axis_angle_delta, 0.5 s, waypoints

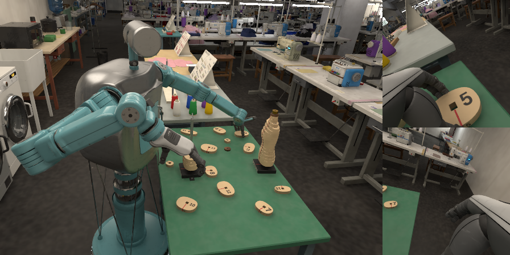R 418 -401 423, 0 31 -95, 100 0 0, 96, tips 15 -11 123, 21 103 125, 4 104 125. L 499 628 18, 26 16 -95, 52 -85 0, 60, tips 15 -12 125, 21 -87 125, 5 -87 125. Base. Camera 607 -1004 866, -24 86 -46, 96 29 4

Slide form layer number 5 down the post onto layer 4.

right position: 0.0 0.0 0.0; thumb: 0.0 -0.1 0.0; index: 0.0 0.1 0.0; middle: 0.0 0.0 0.0
left position: 0.1 -0.2 4.2; rotation: -0.06 -0.02 -1.00 3.2; gripper: 4.6; thumb: 0.2 -3.4 -0.7; index: -0.1 2.2 -0.2; middle: 0.0 1.3 -0.2
base: 0.0 0.0 0.0
